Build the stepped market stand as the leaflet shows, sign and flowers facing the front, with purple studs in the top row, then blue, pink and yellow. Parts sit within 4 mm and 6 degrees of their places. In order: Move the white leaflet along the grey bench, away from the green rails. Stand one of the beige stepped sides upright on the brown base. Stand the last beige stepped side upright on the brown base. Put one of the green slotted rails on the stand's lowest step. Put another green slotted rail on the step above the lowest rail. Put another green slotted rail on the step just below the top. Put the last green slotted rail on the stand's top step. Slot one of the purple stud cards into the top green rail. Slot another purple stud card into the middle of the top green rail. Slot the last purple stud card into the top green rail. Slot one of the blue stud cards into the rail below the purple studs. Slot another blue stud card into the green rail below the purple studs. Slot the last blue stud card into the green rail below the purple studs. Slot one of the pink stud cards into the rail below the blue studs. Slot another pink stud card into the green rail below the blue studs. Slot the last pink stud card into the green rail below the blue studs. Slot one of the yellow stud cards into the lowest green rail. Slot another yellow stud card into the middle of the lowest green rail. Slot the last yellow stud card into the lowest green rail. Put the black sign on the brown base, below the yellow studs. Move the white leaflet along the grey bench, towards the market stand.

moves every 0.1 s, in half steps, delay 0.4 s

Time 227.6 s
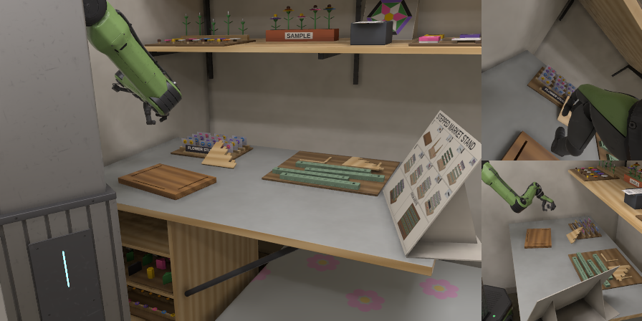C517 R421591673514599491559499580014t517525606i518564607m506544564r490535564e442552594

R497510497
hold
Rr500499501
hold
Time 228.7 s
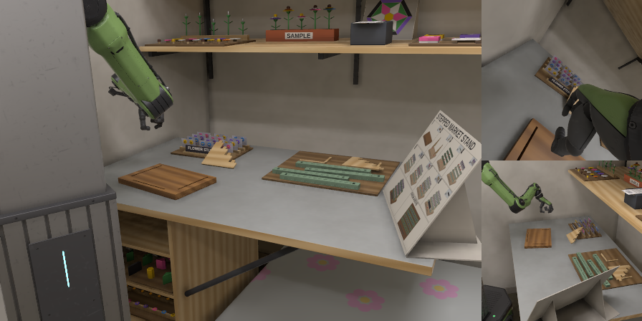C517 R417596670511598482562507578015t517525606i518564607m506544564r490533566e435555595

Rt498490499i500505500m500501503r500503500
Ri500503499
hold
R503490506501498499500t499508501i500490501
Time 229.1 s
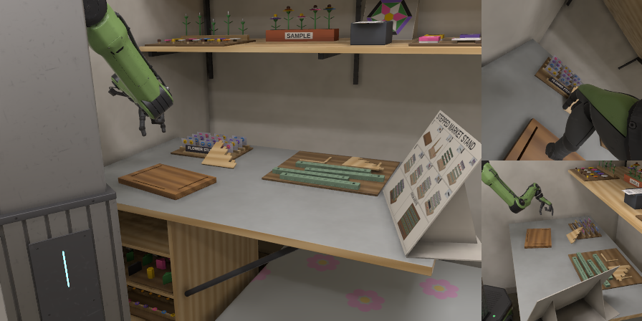C517 R417596670511598482562507578058t517498625i515599625m506543571r490537566e435555595

R509474516507494496500t500517501i500484501
R524460532513488494500t500516501
R541456549520480490500t500512500i500489500
R556454562526474484500t500513500i500488500
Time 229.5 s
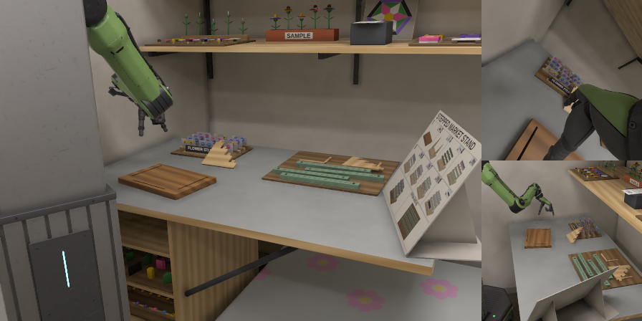C517 R417596670511598482562507578071t515488623i515605624m506543574r490540567e435555595

R566450570529468482500t500508500i501491500m500500499r500501499
R571444570531466480500t500503500i500498500m499500500
R574440565531464478500t500499500i500499500m499500500
R572436559530462476500t500510499i500488499m500500499r500500499
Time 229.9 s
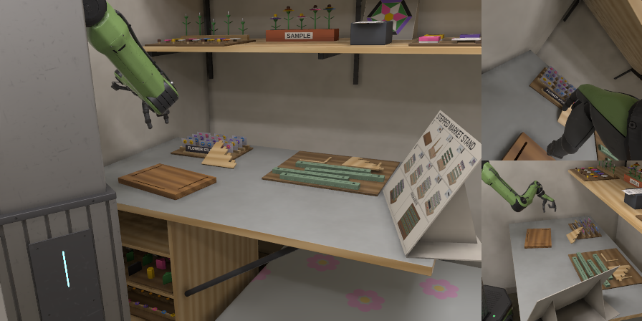C517 R422589677517598493554496584046t515505624i515588625m506544574r490540567e440551597

R567430553527460476500t500502500i500498500m501500500r500500501
R557428546522456477500t500507499i500493499r500499500
R545430538515452478500t500498500i500505500m500500501r500500501
R523438528505454482500
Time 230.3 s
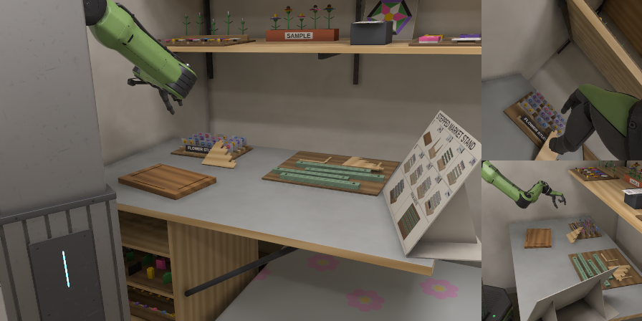C517 R438577693530593520529470591035t515512624i515581625m506544574r490541566e456539597

R497452521495458488500
R481472515488468492500
R475490509488478495500
R480500505492488497500
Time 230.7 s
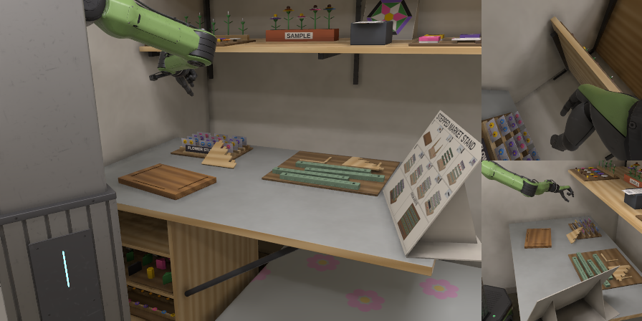C517 R451561705535582546492454588025t515518624i515574625m506543574r490540566e472514598

R492502500496496498500
R499500499
hold
hold
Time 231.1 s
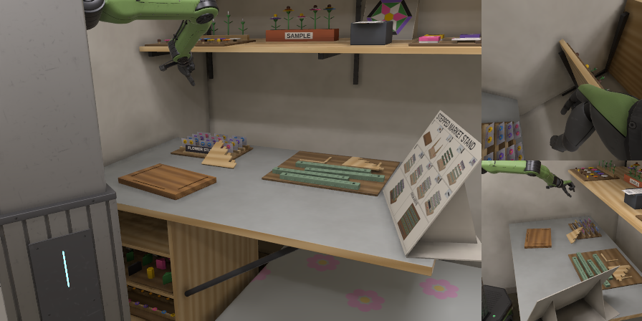C517 R449554708528582549467460586030t515516624i515578625m506543574r490541566e471488606

R500502500
R500508500
R500518500e500516500
R500528500e499528501
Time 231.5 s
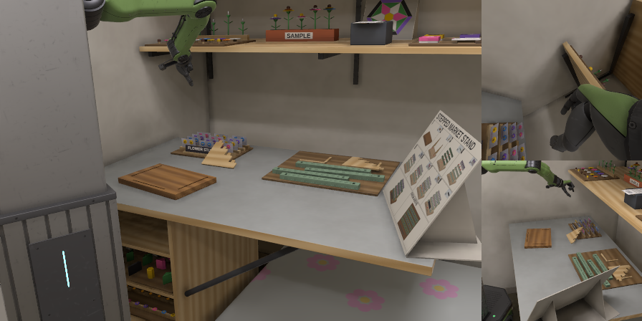C517 R447555708528583548465462586030t515516624i515578625m506543574r490541566e470485608

R500538500e499536501
R499546501e500542500
R499554501e500544500
R499554501e500546500
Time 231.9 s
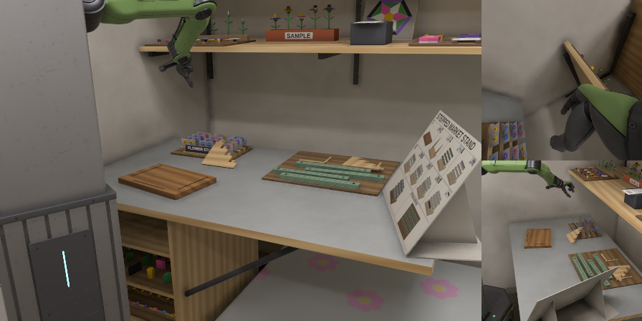C517 R447557708528583548465462586030t515516624i515578625m506543574r490541566e470487608

R500552503e501546499
R498546504e500544500
R497548505e500542500
R496548504e500544500
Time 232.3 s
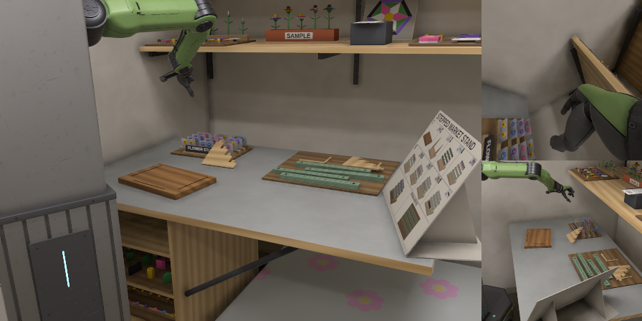C517 R448567708528583548465463586030t515516624i515578625m506543574r490541566e470496608

R498548504e500544500
R498548504e500544500
R498546504e500544500
R498548504e500544500
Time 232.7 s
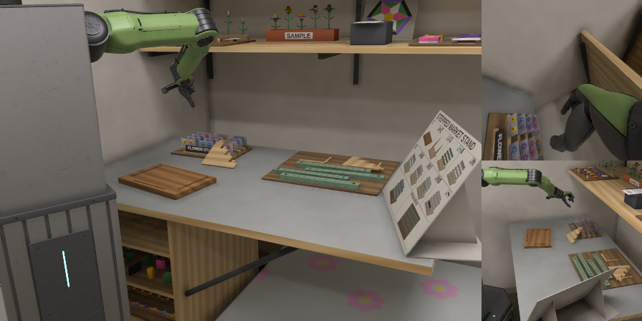C517 R448577708528584547465463586030t515516624i515578625m506543574r490541566e470506608

R497548503e500544500
R497550503e500544500
R498546504e500544500
R498548504e500544500
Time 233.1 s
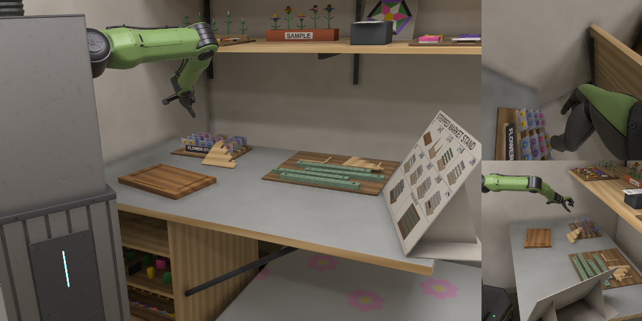C517 R448587708528584547465463586030t515516624i515578625m506543574r490541566e470516607

R498546504e500542500
R497548503e500544500
R498548504e500544500
R498544504e500542500
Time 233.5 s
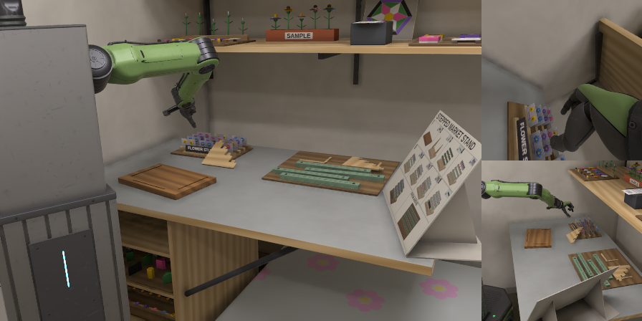C517 R448597708528584547465463586030t515516624i515578625m506543574r490541566e470526607

R498536504e499540501
R497526503e499530501
R497514500e500516500
hold
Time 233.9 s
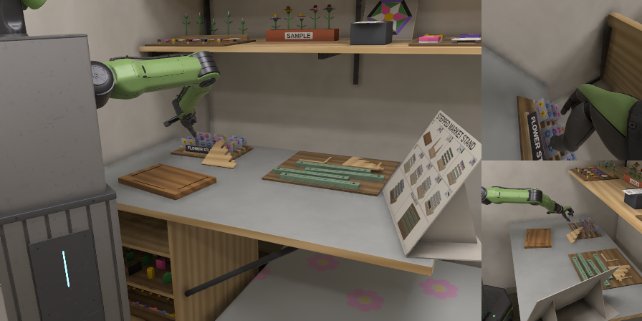C517 R448607708528584547465463586030t515516624i515578625m506543574r490541566e470536607

hold
hold
hold
R503498506497490497500
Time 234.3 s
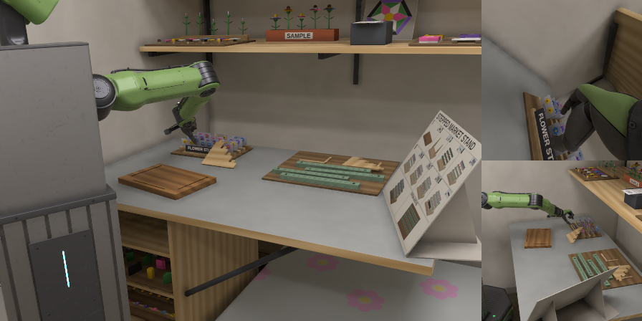C517 R447613709528583548465462586030t515516624i515578625m506543574r490541566e470543608

R506494513495480491500
R516490518492472485500
R527490518491464481500
R542490514491458478500
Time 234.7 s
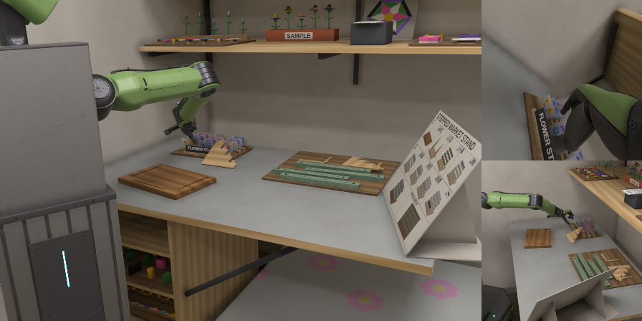C517 R447613708528583548464463586030t515516624i515578625m506543574r490541566e470543608

R555490507490456477500
R568490498489456475500
R573492488490458474500
R568500480493466477500
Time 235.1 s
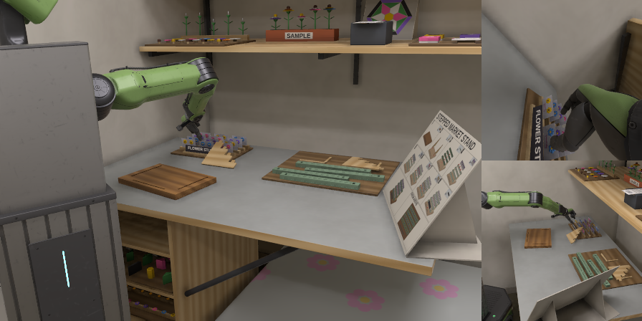C517 R452611712526583550441473576030t515516624i515578625m506543574r490541566e469540609

R554510476495476480500
R532518482498490486500
R513520491500498492500
R502514496
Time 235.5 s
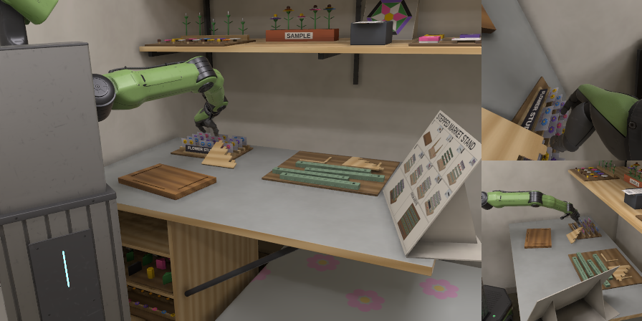C517 R467609711525581552416492554030t515516624i515578625m506543574r490541566e468539610

hold
hold
hold
R500502500501500501500
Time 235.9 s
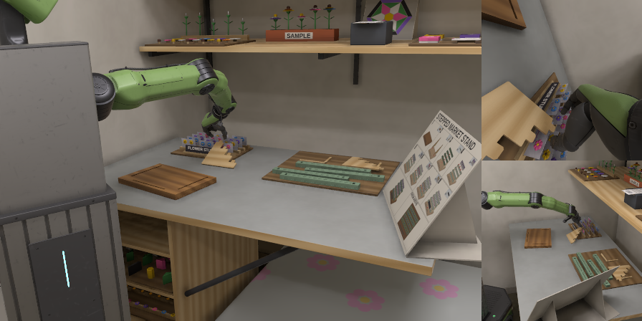C517 R473612708529579554412500547030t515516624i515578625m506543574r490541566e468541610

R500504497503498503500
R502502496
hold
hold
hold
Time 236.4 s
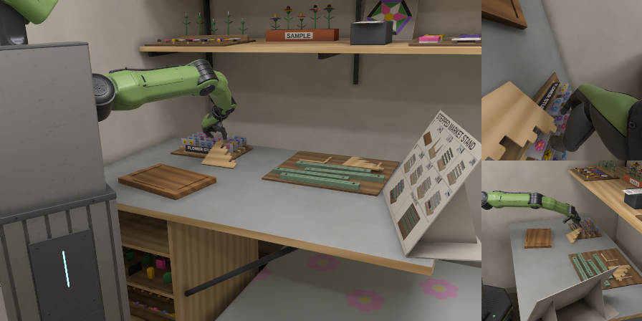C517 R473613708528579554412499547030t515516624i515578625m506543574r490541566e469542609

R499504499
R499518499e501518499
R500530500e501534499
R500534503e500538500
R500526503e500528500
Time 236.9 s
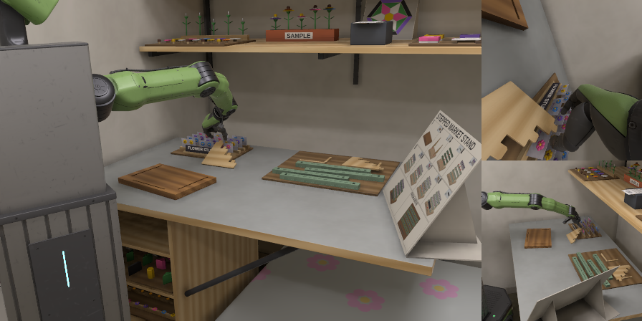C517 R473613708527579555412498547030t515516624i515578625m506543574r490541566e469543609

hold
hold
hold
hold
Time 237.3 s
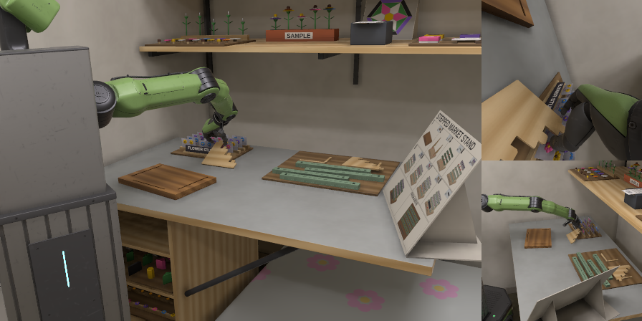C517 R473619708527579555412498547030t515516624i515578625m506543574r490541566e469548609

hold
Rt500505500i500496500
R499500499
Rt500505500i500496500
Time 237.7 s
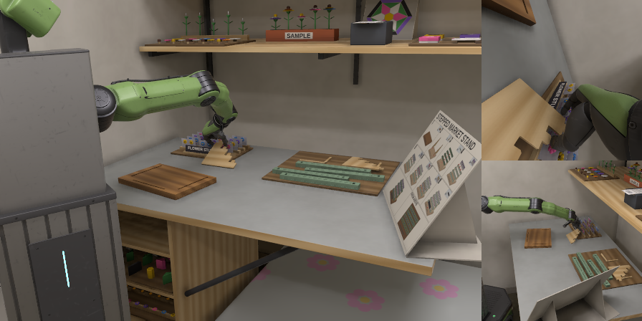C517 R473620708527579555412498547030t515516624i515578625m506543574r490541566e469550609

Rt500504500i500496500
hold
Rt500503500i500497500
Rt500503500i500497500
Rt499500500
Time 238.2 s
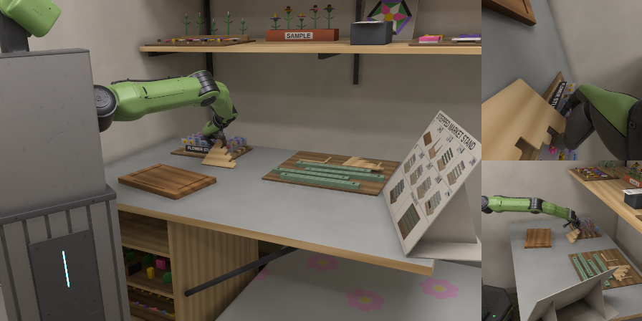C517 R473620708527579555412498547024t515520624i515574625m506543574r490541566e469550609

Rt500502500i500498500
Rt500506499i500494499m500500498r500500498
Rt501510498i501492498m500500497r500500497
Rt501509498m500500497
Rt501510498i501491498m500500497r500500497
Rm500500497r500500497
Rm500500497
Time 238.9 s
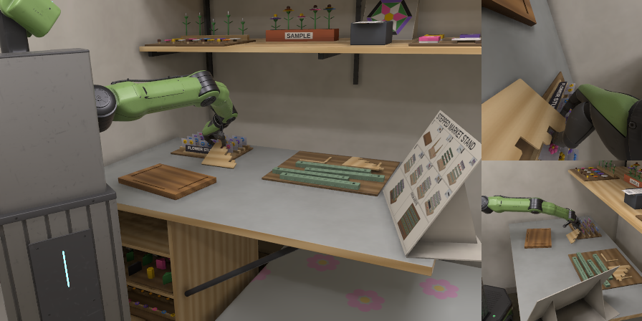C517 R473620708527579555412498547019t515523624i515571625m506543574r490541566e469550609

R500498500m500500497r500500497
R500494500499500501500
R499490499496500504500m500500497r500500497
R499486499493500504500
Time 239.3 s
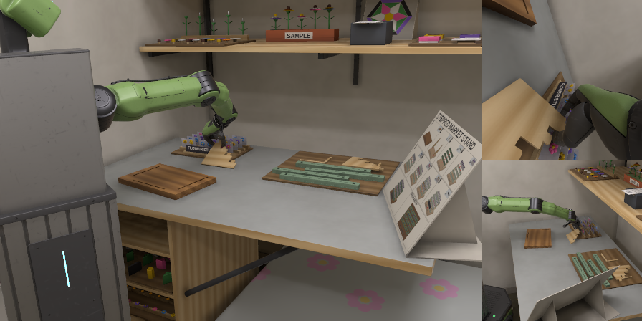C517 R473620708527579555412498547018t515524624i515571625m506544569r490541561e469550609

R499482499488500505500m500500497r499501498
R497476497485500508500
R497470494484500509500
R496468493484500509500m500501499r500501499
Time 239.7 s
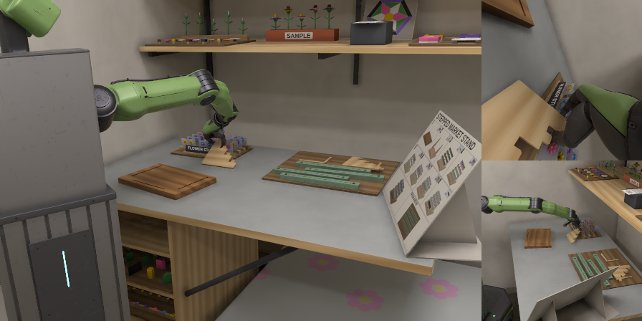C517 R473619707526581553412498547018t515524624i515571625m506544566r490541558e469549609

R495468491483500508500
R493470490483500508500
R492472488483500508500
R492472485484500509500
